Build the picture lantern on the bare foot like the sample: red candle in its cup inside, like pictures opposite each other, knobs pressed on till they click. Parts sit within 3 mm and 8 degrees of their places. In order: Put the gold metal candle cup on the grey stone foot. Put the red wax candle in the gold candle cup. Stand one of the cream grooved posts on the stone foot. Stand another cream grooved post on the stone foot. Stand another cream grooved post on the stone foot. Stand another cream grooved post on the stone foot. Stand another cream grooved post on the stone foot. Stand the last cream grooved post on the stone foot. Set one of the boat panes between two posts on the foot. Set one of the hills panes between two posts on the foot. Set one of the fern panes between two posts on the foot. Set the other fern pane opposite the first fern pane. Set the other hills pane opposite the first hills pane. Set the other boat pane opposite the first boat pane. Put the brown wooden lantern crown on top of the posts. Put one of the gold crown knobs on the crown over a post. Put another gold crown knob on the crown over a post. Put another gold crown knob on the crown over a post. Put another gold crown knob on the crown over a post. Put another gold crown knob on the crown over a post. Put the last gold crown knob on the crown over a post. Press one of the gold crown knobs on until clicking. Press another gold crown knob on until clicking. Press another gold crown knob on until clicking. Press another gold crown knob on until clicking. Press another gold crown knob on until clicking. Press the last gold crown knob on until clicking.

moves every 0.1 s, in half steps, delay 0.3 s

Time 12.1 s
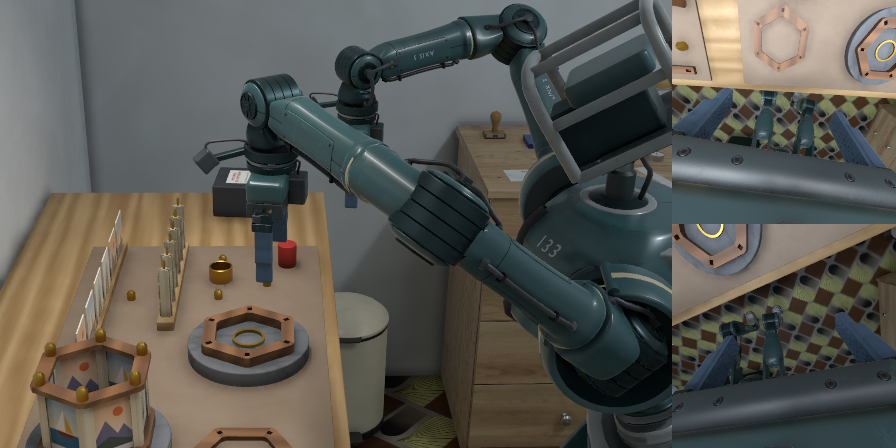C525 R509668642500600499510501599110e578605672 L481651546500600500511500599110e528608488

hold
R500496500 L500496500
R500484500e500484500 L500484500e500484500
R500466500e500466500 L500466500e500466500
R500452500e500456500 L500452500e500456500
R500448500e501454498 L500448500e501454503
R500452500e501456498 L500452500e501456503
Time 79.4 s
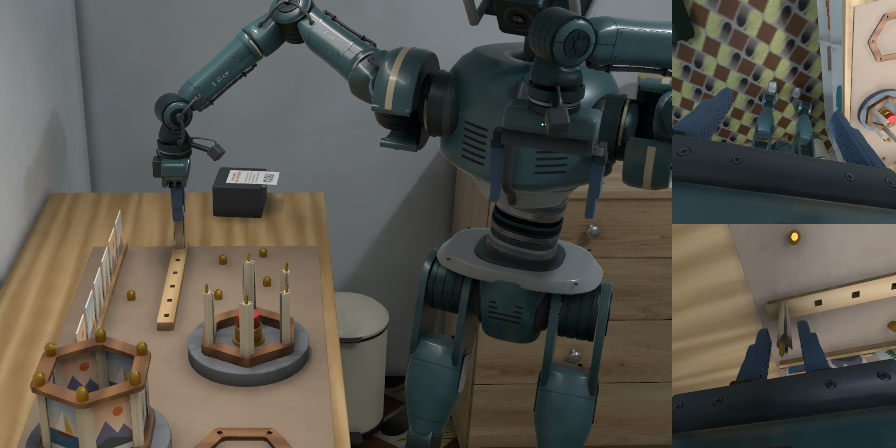C525 R424710709500600501506501400027e481612731 L566627540500600500407500537110e635585570

R500490500
R500476500500500500496
R503460492500498500505e516488508
R507450475500492500500e518486509
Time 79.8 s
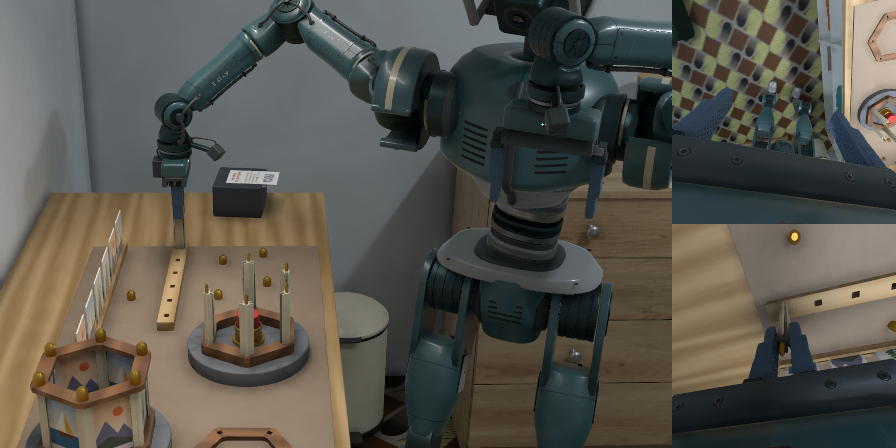C525 R424710709500600501506501400014e481612731 L566627540500600500407500537110e635585570

R516450450500482500500
R522456427500472500500
R526466412500468500500
R528472406498468499500
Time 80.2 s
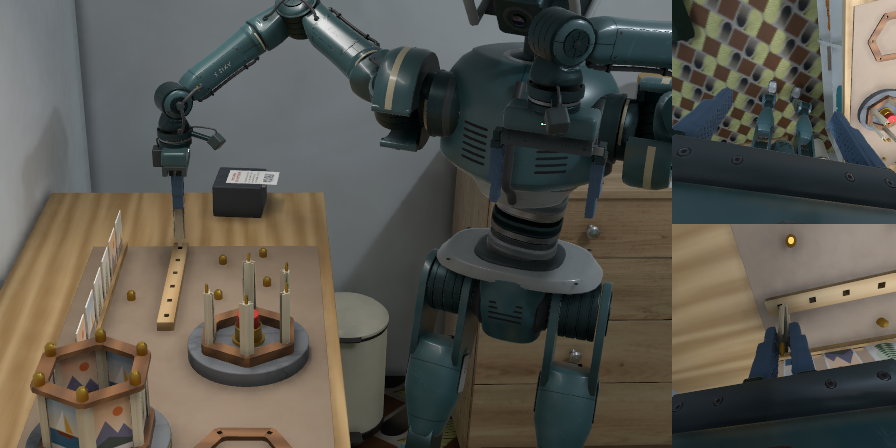C525 R424702707500600501509501400013e484610732 L566627540500600500407500537110e635585570

R530478407498466499500
R530482407500466500500
R529486408501466498500e469516480
R528488406499466497500
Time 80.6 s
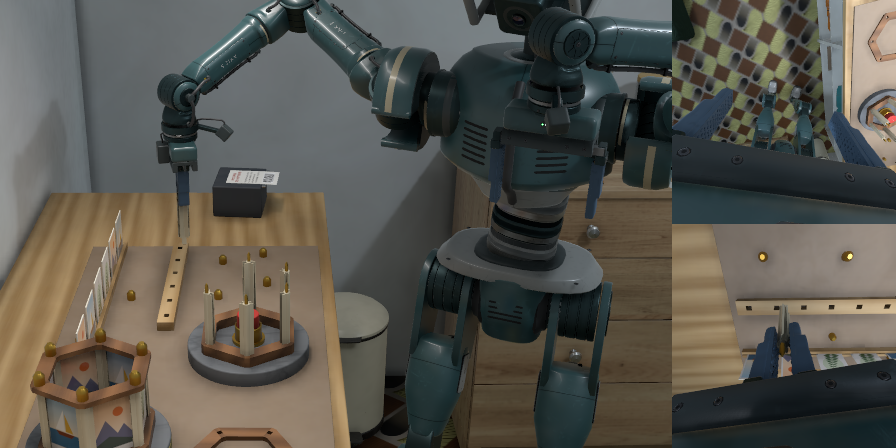C525 R430694689500600501530501405013e483606730 L566627540500600500407500537110e635585570

R528490406498466499500
R527492408500466500500
R528494406500466500500
R528498406500468500500
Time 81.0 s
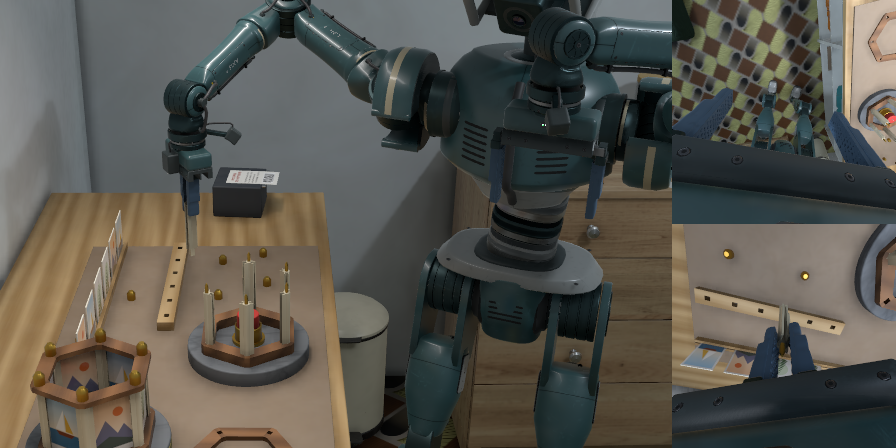C525 R436691669501600501553500415013e477609726 L566627540500600500407500537110e635585570

R530502407500466500500
R530504407500466500500
R527512410498468499500
R525524415498470499500
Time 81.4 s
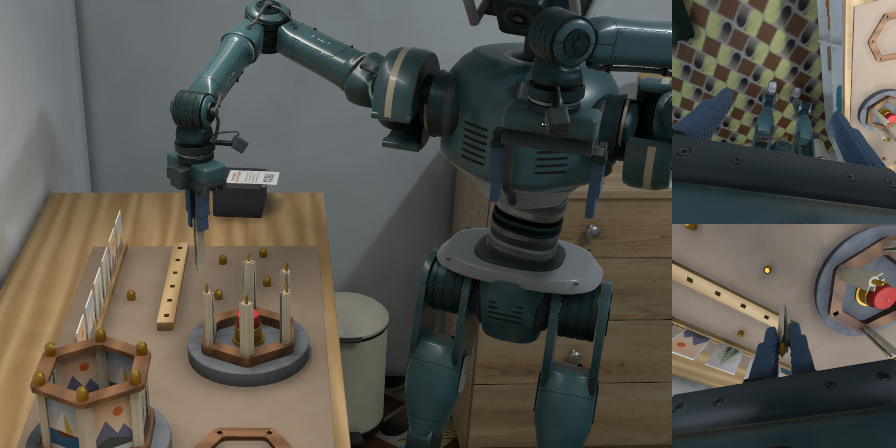C525 R442690649500600501573500431013e467616717 L566627540500600500407500537110e635585570

R518530439500478500500
R510534467500488500500
R503526491
hold
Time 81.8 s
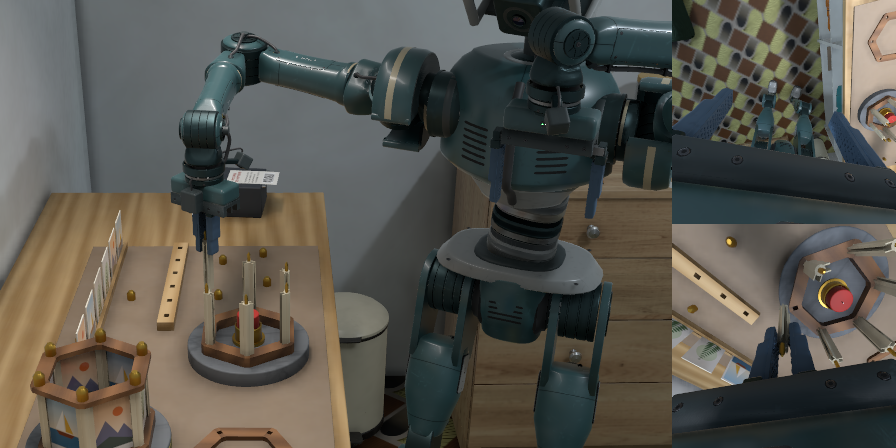C525 R448693630501600501587500451013e457629703 L566627540500600500407500537110e635585570

hold
R500500500
hold
R500502500
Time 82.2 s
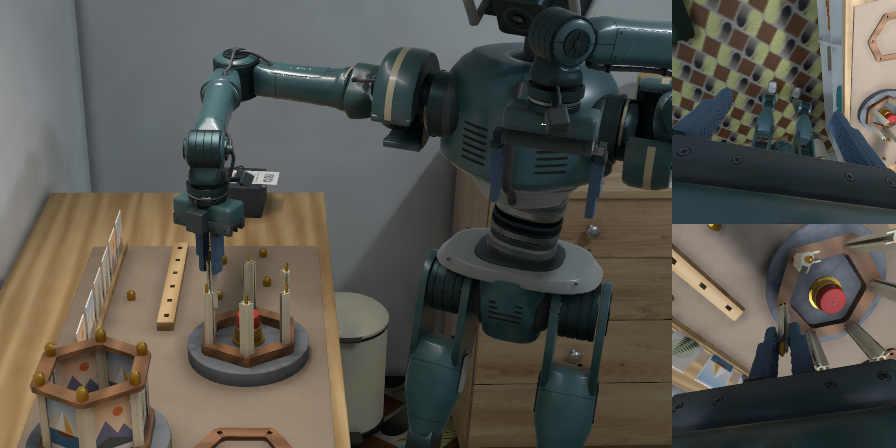C525 R450698625501600501590500456013e455633699 L566627540500600500407500537110e635585570

R500506500
R500508500
R500510500
R500512500
R500512500
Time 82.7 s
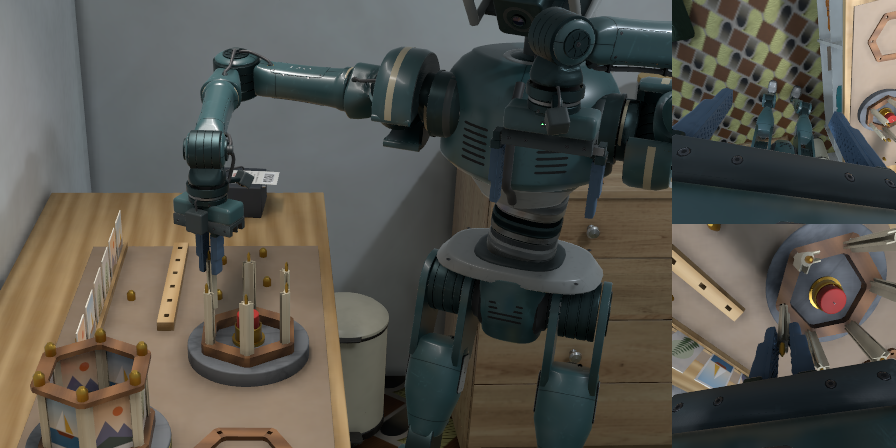C525 R450698625501600501590500455013e455633699 L566627540500600500407500537110e635585570

R500510500
R500510500
R500512500
R500512500
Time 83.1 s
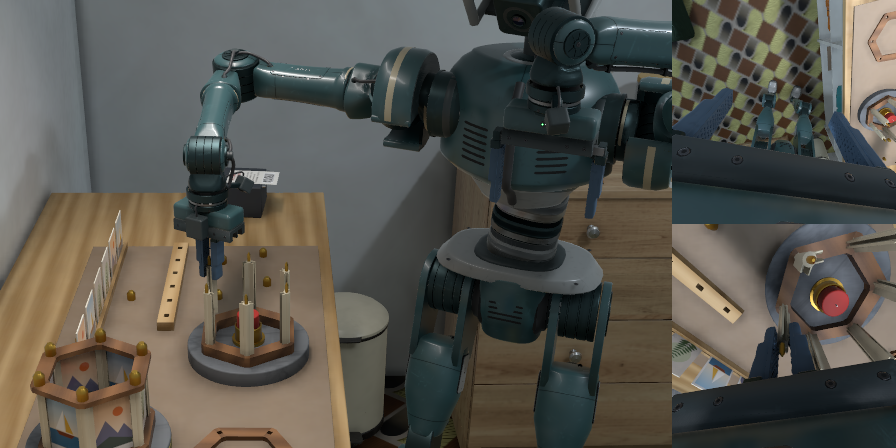C525 R450701625501600501590500455013e455633699 L566627540500600500407500537110e635585570

R500510500
hold
hold
hold
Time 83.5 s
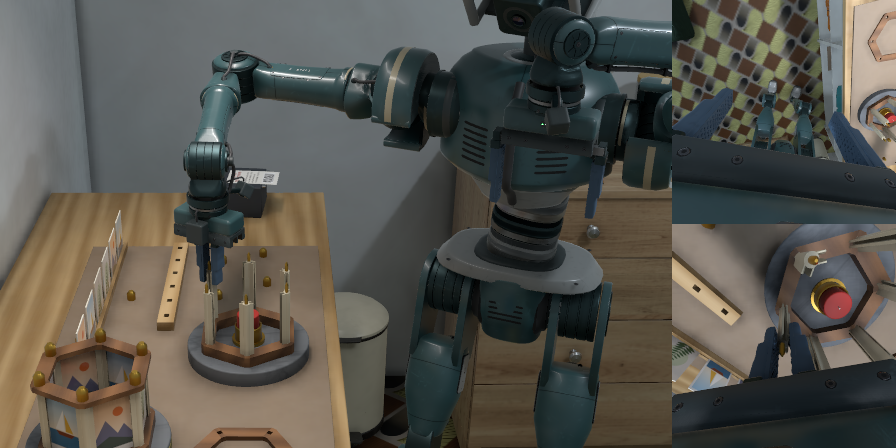C525 R450703625501600501590500455013e455634699 L566627540500600500407500537110e635585570

R500500500500500500514
hold
hold
hold
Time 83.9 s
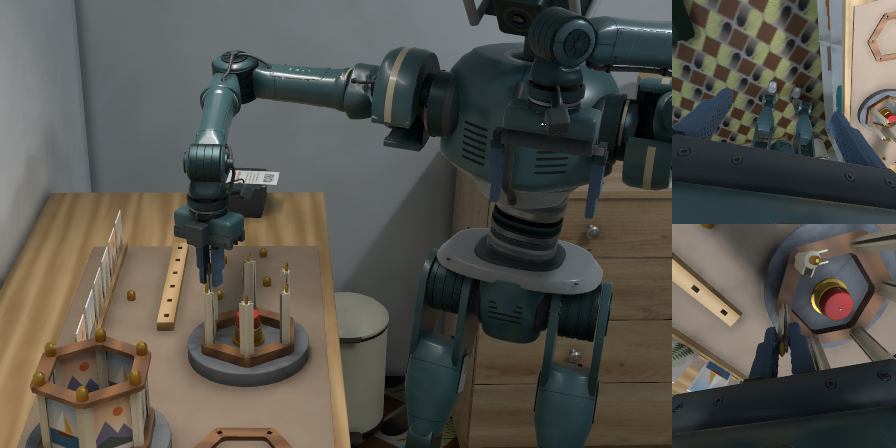C525 R450704625501600501590500455015e455634699 L566627540500600500407500537110e635585570

R500492500
R500478500
R498458499
R496438501
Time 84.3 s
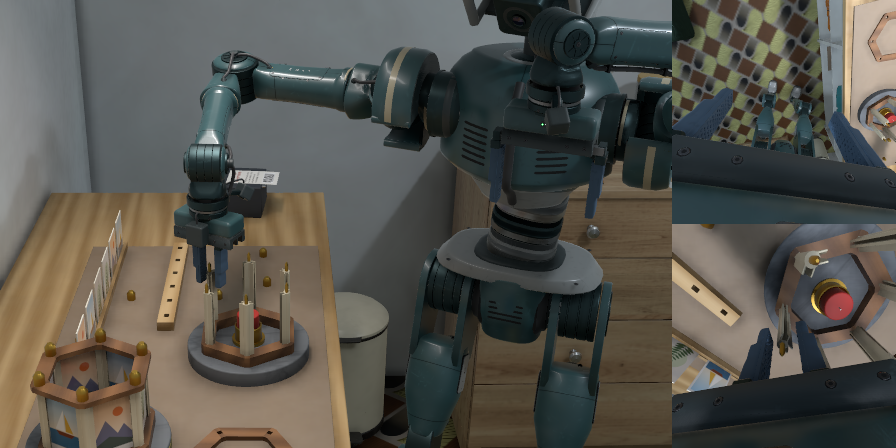C525 R450704626501600501590500455027e455634699 L566627540500600500407500537110e635585570

R479438499500494500500
R450456497500484500500
R422478493501476498500
R405498491500472500500
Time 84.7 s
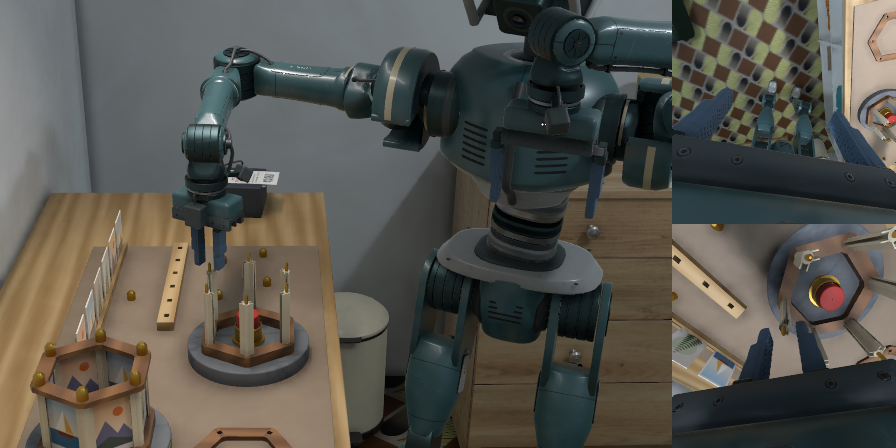C525 R449694625501600500590500456027e455632700 L566627540500600500407500537110e635585570

R401510491499472502500
R401520491499472502500
R401528491499472502500e489526454
R401536491499470502500
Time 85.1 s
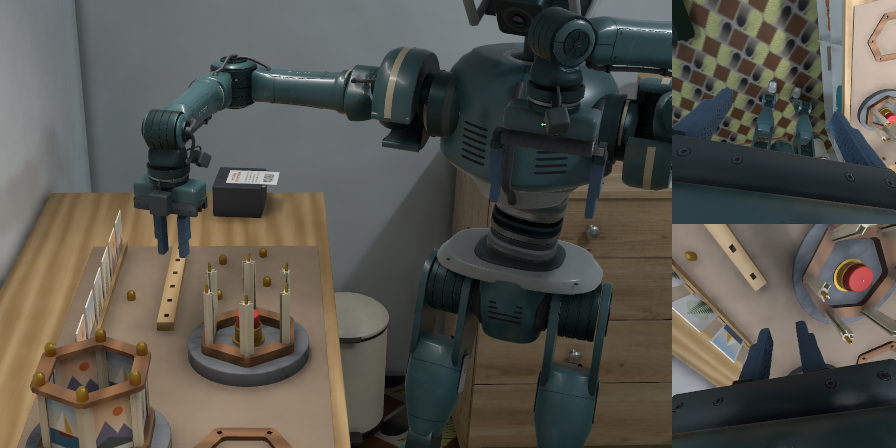C525 R432690624501600501596499472027e454635696 L566627540500600500407500537110e635585570

R405542491499472502500
R409554492499474502500
R428564493501478503500
R456574497501486503500
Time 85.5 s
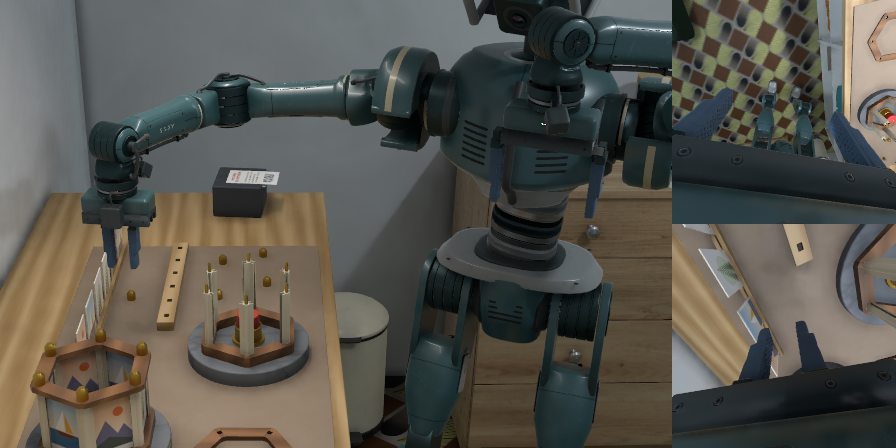C525 R411696622501600500600499493027e452641686 L566627540500600500407500537110e635585570

R479570499
R492554499
R496532499
R500514500
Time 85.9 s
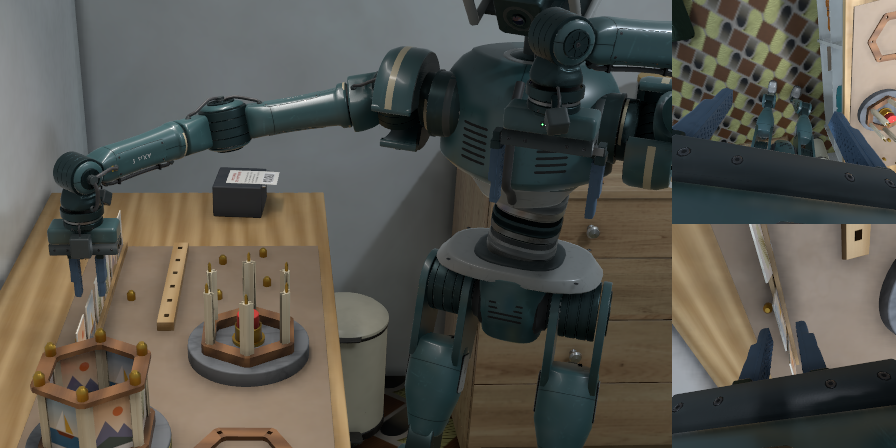C525 R399710621501600501600499506027e452648673 L566627540500600500407500537110e635585570

hold
hold
hold
R500500500500500500472
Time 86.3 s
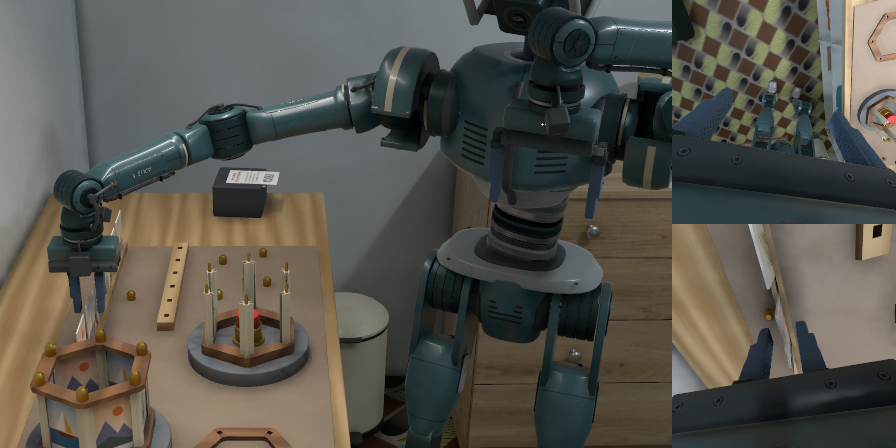C525 R398716621500600501600500506027e453651671 L566627540500600500407500537110e635585570

hold
hold
hold
hold
hold
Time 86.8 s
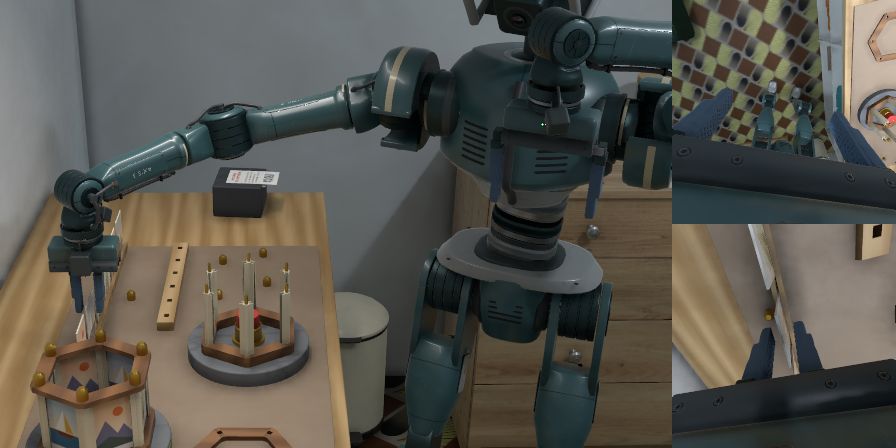C525 R398716621500600501600500506018e453651671 L566627540500600500407500537110e635585570

R500490500
R500474500
R507450498500496500500
R517424500500490500500
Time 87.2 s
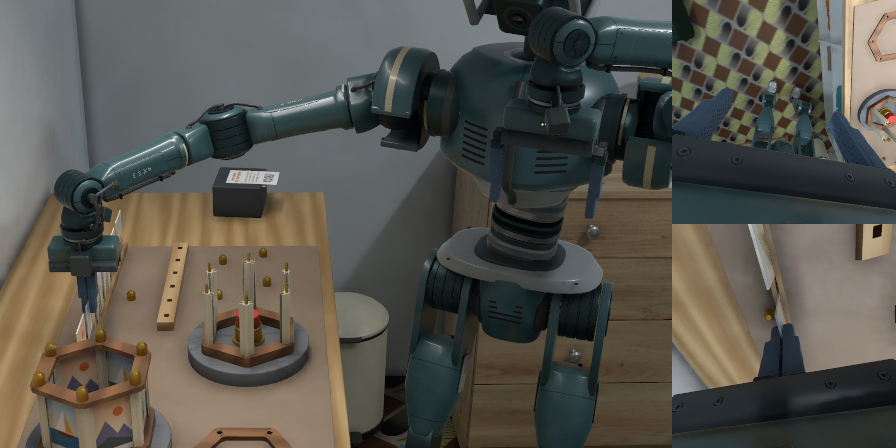C525 R398716621500600501600500506001e453651671 L566627540500600500407500537110e635585570

R533410502500482500500
R552412502500474500500
R565424503500466500500
R571434505500464500500
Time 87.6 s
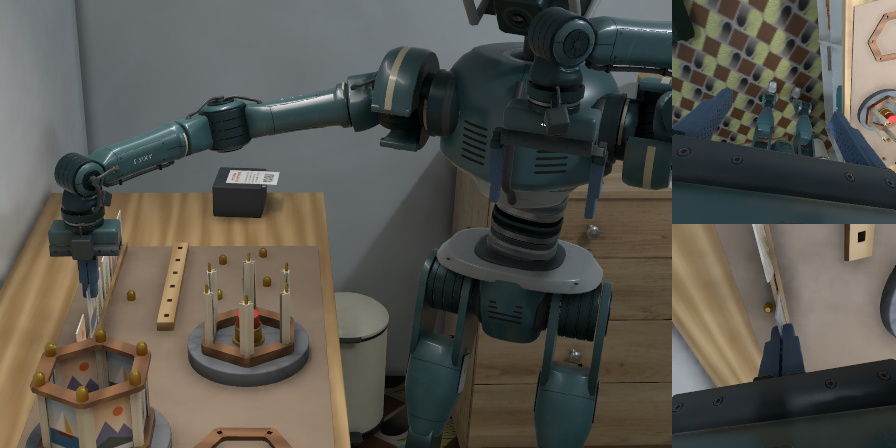C525 R400706621500600501600500510001e452647674 L566627540500600500407500537110e635585570

R576442507501464498500
R580448508501464498500
R584452509501464498500
R588456511501464498500
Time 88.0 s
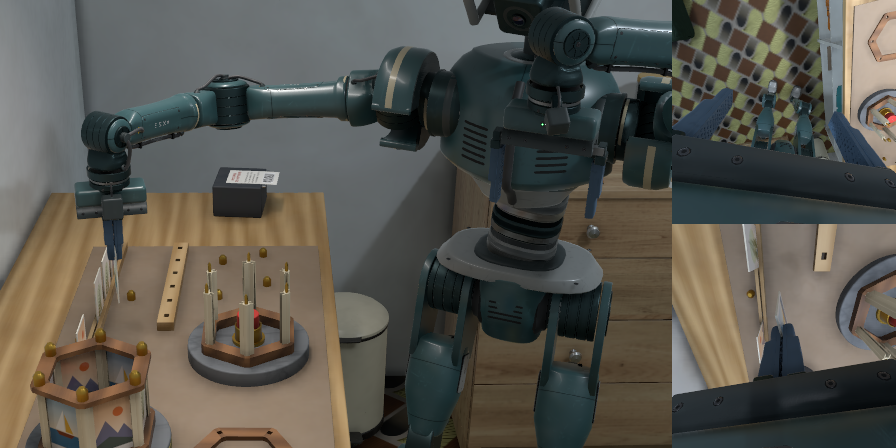C525 R412689621499600500595501532001e452641685 L566627540500600500407500537110e635585570

R590462511501464498500
R591466512501464498500
R595472514499466497500
R596476516499466497500
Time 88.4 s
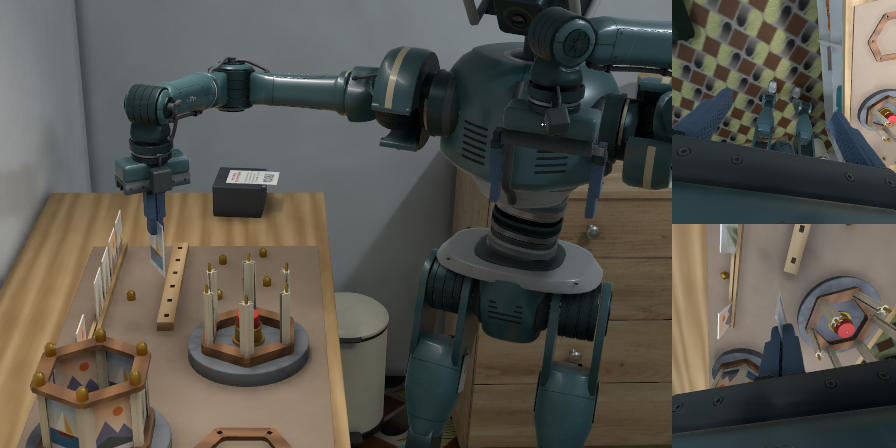C525 R430678623499600501583500555001e454635693 L566627540500600500407500537110e635585570

R600482517501466498500
R602490518501464498500
R596508518501468498500
R582528515499474497500
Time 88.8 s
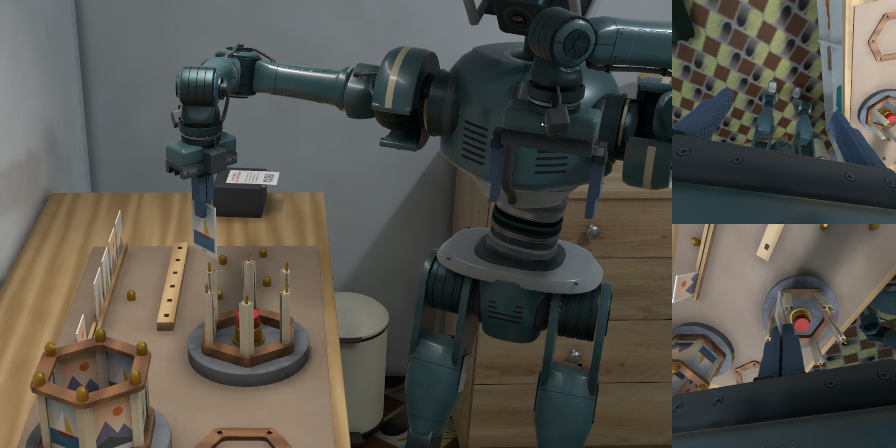C525 R450672627500600500567500574001e456631700 L566627540500600500407500537110e635585570

R557540512499482497500
R530542507
R508532501500498500500
hold
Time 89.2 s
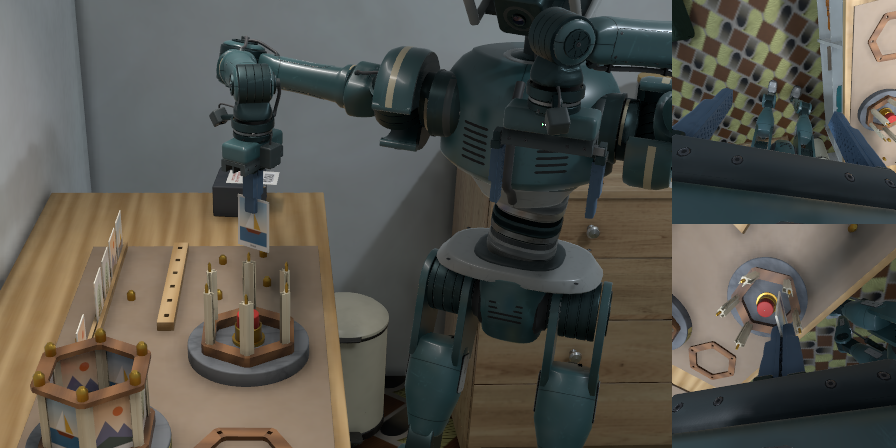C525 R470673630500600500548500588001e457629704 L566627540500600500407500537110e635585570

hold
hold
R500500500
R500502500501500498500
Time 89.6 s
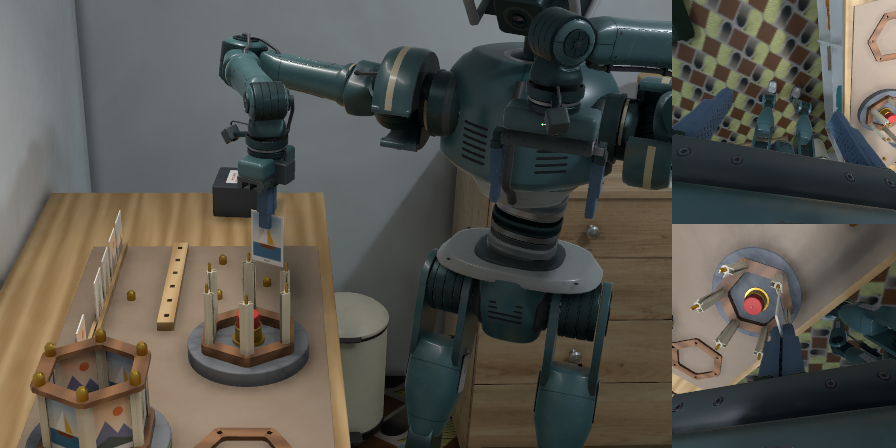C525 R473679631500600500545500590001e458628705 L566627540500600500407500537110e635585570

R500506500
R501508498
R498508499
R500506500
R500506500
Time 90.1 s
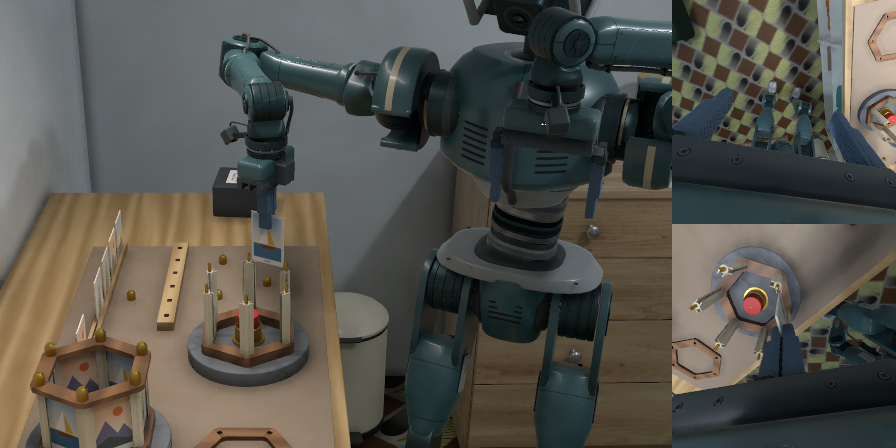C525 R473680631501600500545499589001e458628705 L566627540500600500407500537110e635585570

R500508500
R500506500
hold
hold
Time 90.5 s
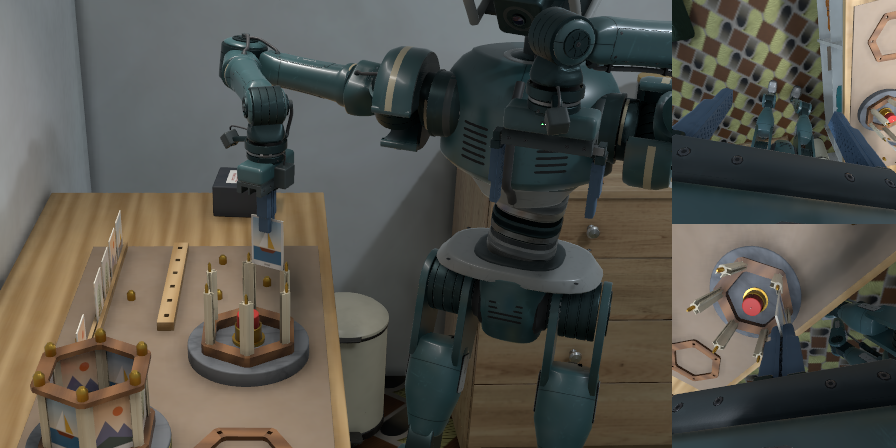C525 R473681631501600500545499589001e458628705 L566627540500600500407500537110e635585570

R500512500
R500526500
R500548500
R500566500
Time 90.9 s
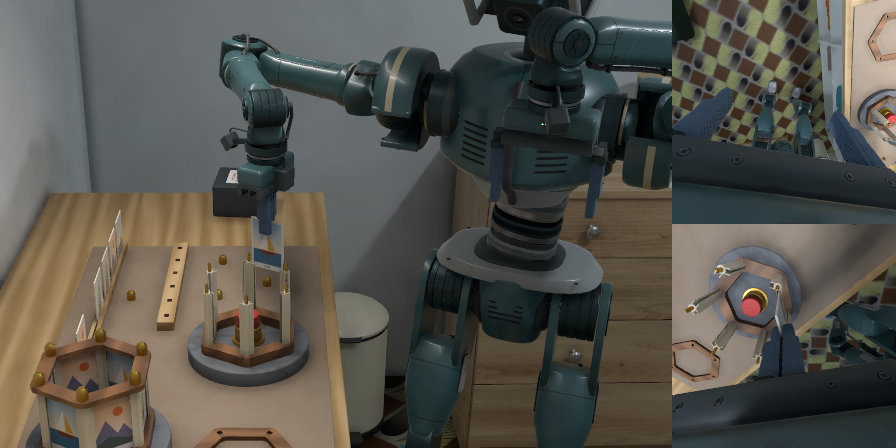C525 R473682631501600500545499589001e458628705 L566627540500600500407500537110e635585570

R500574500
R500572500
R500556500
R500534500
